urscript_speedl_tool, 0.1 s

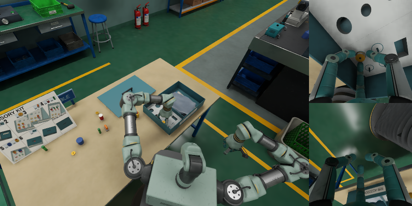R 502 913 407, 0 100 0, -97 0 24, 27, tips 0 -21 146, 19 11 147, -19 11 147. L 127 1024 673, -6 100 -8, 72 9 69, 32, tips 0 25 146, 20 -11 147, -20 -12 146. Base. Camera 1062, 4 77 64, 100 -5 0

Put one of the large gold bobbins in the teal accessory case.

speedl(in_tool([0.000, 0.000, 0.000, 0.00, 0.00, 0.00]), a=5) # right
rq_move(207) # right
set_thumb([0.000, 0.000, 0.000]) # right
set_index([0.000, 0.000, 0.000]) # right
set_middle([0.000, 0.000, 0.000]) # right
speedl(in_tool([0.001, 0.000, -0.056, 0.00, 0.00, 0.00]), a=5) # left
rq_move(195) # left
set_thumb([0.000, 0.000, 0.000]) # left
set_index([0.000, 0.000, 0.000]) # left
set_middle([0.000, 0.000, 0.000]) # left
set_base([0.000, 0.000, 0.00])
